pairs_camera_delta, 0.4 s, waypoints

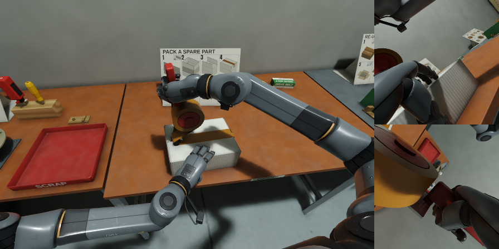R -60 -136 540, -47 -58 67, -85 51 -15, 0, tips 30 73 98, 26 78 124, 6 31 75, -11 24 73. L 61 148 612, 33 14 93, -38 93 -1, 90, tips 17 6 124, 28 -100 124, 6 -101 124, -17 -99 121. Base. Head -14 46. Camera 1443, 0 -70 -72

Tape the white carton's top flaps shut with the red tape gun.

R: position x=-71 y=+12 z=-6 rotation rx=+1.2 ry=+4.6 rz=-4.9 thumb thumb_x=+3 thumb_y=+19 thumb_z=-22 index index_x=-1 index_y=-6 index_z=+0 middle middle_x=+0 middle_y=+1 middle_z=-4 ring ring_x=+0 ring_y=-2 ring_z=-3 | L: position x=+0 y=+4 z=+5 rotation rx=-1.3 ry=-0.4 rz=+0.5 grip=-15 thumb thumb_x=+0 thumb_y=+0 thumb_z=+0 index index_x=-1 index_y=+8 index_z=+2 middle middle_x=+0 middle_y=+8 middle_z=+1 ring ring_x=+0 ring_y=+0 ring_z=+0 | base forward=+0 left=+0 turn_left=+0.0
